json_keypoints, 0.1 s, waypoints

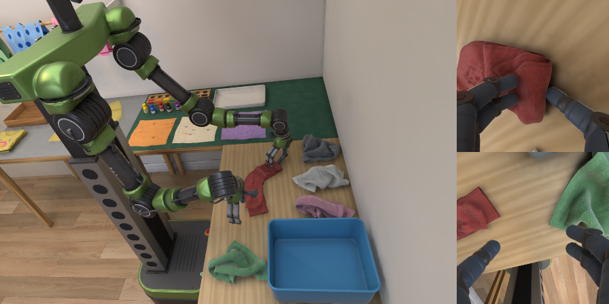R 474 -225 161, 0 0 -100, -18 -98 0, 78, tips 0 -48 146, 12 47 147, -12 47 147. L 601 146 27, -38 -31 -87, 67 56 -49, 32, tips 0 24 144, 12 -25 146, -12 -25 146. Base. Camera 651 -893 1062, -18 73 -66, 98 9 -17
{"right": {"points": [473.8, -225.0, 281.5, 483.1, -176.7, 161.7, 465.3, -272.6, 161.3], "thumb": [0.0, -48.0, 145.8], "index": [11.5, 46.6, 146.7], "middle": [-11.5, 46.8, 146.8]}, "left": {"points": [646.2, 183.5, 131.8, 618.5, 160.4, 14.5, 583.8, 131.5, 39.8], "thumb": [0.0, 23.7, 144.2], "index": [11.5, -25.2, 145.7], "middle": [-11.5, -24.9, 145.7]}, "base": [0.0, 0.0, 0.000]}

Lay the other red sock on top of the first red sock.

{"right": {"points": [473.6, -225.1, 281.3, 482.7, -176.6, 161.5, 465.2, -272.9, 161.2], "thumb": [0.0, -47.7, 145.2], "index": [11.5, 47.0, 146.7], "middle": [-11.5, 46.6, 146.5]}, "left": {"points": [639.5, 178.1, 131.0, 606.7, 150.7, 17.8, 585.2, 132.9, 32.7], "thumb": [0.0, 11.8, 140.5], "index": [11.5, -15.0, 143.6], "middle": [-11.5, -14.8, 143.5]}, "base": [0.0, -0.4, 0.000]}
